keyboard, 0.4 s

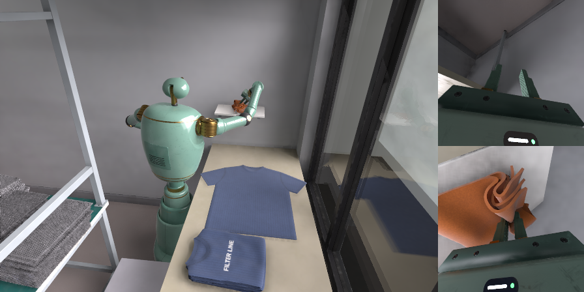R 181 656 1940, -50 76 43, -81 -58 9, 13. L -321 1043 1900, 35 91 24, -56 0 83, 39. Base. Camera 1877, 0 47 88, 100 -1 0

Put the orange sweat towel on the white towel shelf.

R> a11 f3 w1 i1 e1 l6 x5
